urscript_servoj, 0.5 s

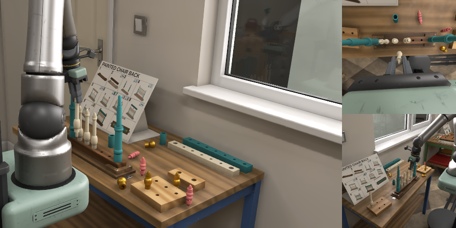R joints -50 11 1 121 -13 42 57, 337 308 233, 18 -1 -98, 5 -100 2, 17. Torso joints 492. Base. Camera -441 -921 657, 68 66 -31, 71 -70 7
servoj([-0.8656, 0.1954, 0.0167, 2.1165, -0.2264, 0.7301, 0.9936])
rq_move(215)
set_torso([0.492])
set_base([0.000, 0.000, 0.0000])

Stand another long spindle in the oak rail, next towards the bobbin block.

servoj([-0.7670, 0.2171, -0.1013, 2.2028, -0.2616, 0.6099, 1.1306])
rq_move(254)
